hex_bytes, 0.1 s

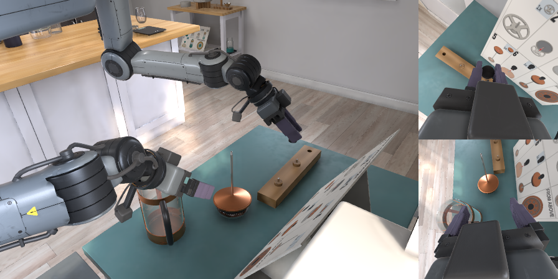R -68 422 508, 43 70 57, 80 0 -60, 94. L 200 428 696, 63 76 -16, -25 0 -97, 28. Base. Camera 636, -3 53 85, 100 6 0

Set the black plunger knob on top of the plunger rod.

8008008008008008000007528E06D37DF802837D46800800800
